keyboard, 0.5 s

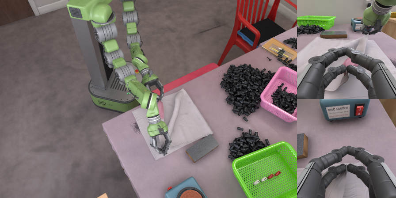R 75 1024 375, 27 68 -68, -93 -1 -38, 0, tips 18 -3 146, 18 6 148, -18 7 144, -18 -8 144. L 61 1010 668, 43 17 -89, -90 1 -43, 0, tips 18 3 146, 18 -6 147, -18 -7 144, -18 8 144. Camera 1087, 0 84 55, 100 0 0

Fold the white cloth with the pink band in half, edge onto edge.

R> f2 s1
